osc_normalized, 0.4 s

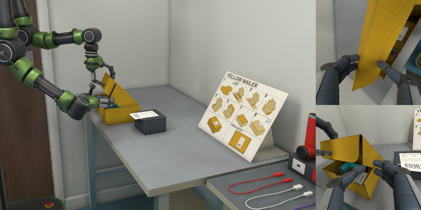R 462 -136 931, 84 51 -17, 50 -86 -11, 21, tips 0 -19 145, 12 19 146, -12 19 146. L 490 35 982, 55 14 -82, -80 -20 -57, 43, tips 0 30 144, 12 -29 146, -12 -32 146. Base. Camera 193 -1721 1429, 29 90 -31, 95 -30 0

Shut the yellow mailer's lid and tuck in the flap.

[-0.028, -0.112, 0.022, -0.002, 0.085, -0.006, 0.62, 0.000, 0.000, 0.000, 0.000, -0.008, 0.002, 0.000, -0.008, -0.001, -0.033, -0.021, -0.116, 0.012, -0.076, -0.055, 0.17, 0.000, 0.112, 0.032, 0.000, -0.080, 0.016, 0.000, -0.080, 0.016, 0.000, 0.000, 0.000]
